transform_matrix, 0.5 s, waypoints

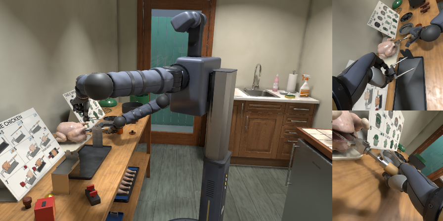R 618 -14 4, 28 -16 -95, 76 -56 32, 0, tips 41 77 94, 20 40 66, 7 38 66, -10 34 61, -20 33 60. L 502 303 239, -1 -1 -100, -86 51 0, 7, tips 15 -31 124, 15 -61 125, 7 -45 63, -10 -43 56, -22 -42 51. Base. Camera -395 1115 613, 45 -85 -27, -88 -48 4
right matrix: 0.583 0.763 0.280 0.618 0.812 -0.561 -0.162 -0.014 0.033 0.321 -0.946 0.004; gripper: 0.000; thumb: 0.041 0.077 0.094; index: 0.020 0.040 0.066; middle: 0.007 0.038 0.066; ring: -0.010 0.034 0.061; little: -0.020 0.033 0.060
left matrix: -0.506 -0.862 -0.005 0.502 -0.862 0.506 -0.007 0.303 0.008 0.001 -1.000 0.239; gripper: 0.007; thumb: 0.015 -0.031 0.124; index: 0.015 -0.061 0.125; middle: 0.007 -0.045 0.063; ring: -0.010 -0.043 0.056; little: -0.022 -0.042 0.051
base: 0.000 0.000 0.000

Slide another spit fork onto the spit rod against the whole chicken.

right matrix: 0.537 0.727 0.428 0.625 0.830 -0.545 -0.118 -0.011 0.148 0.419 -0.896 0.014; thumb: 0.038 0.083 0.086; index: 0.020 0.041 0.062; middle: 0.004 0.041 0.063; ring: -0.010 0.037 0.059; little: -0.019 0.035 0.057
left matrix: -0.506 -0.862 -0.004 0.501 -0.862 0.506 -0.006 0.303 0.008 0.001 -1.000 0.240; gripper: 0.000; thumb: 0.020 -0.069 0.105; index: 0.023 -0.024 0.104; middle: 0.007 -0.044 0.064; little: -0.021 -0.041 0.051
base: 0.000 0.000 0.001
